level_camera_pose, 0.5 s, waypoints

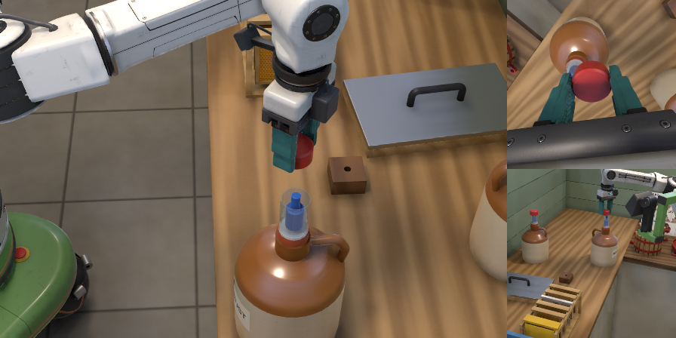R 65 775 759, 0 100 0, 54 0 84, 45. Camera 1115, 1 73 68, 100 -1 0
R516694440500600500554500584045

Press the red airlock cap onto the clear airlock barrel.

R517696428500600500554500584035
